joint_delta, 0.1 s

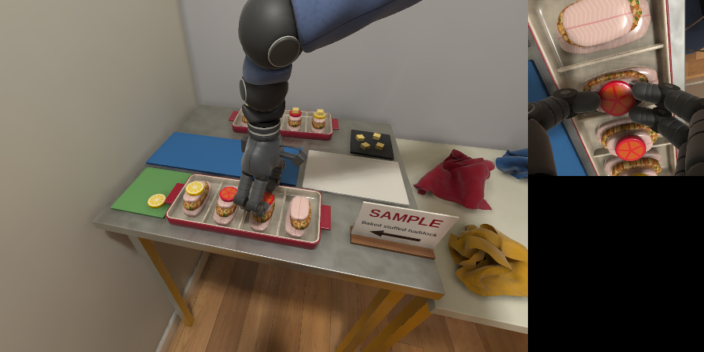R joints 131 22 -115 131 -59 23 48, 529 -22 57, -1 0 -100, -86 52 0, 33, tips 0 -29 158, 15 27 160, -15 26 160. Torso joints 532. Base. Head -2 41. Camera 139 -7 475, 75 -3 -66, -4 -100 0

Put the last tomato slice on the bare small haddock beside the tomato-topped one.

R500500500500500500500498t500501500i500499500m500500500 B500500500
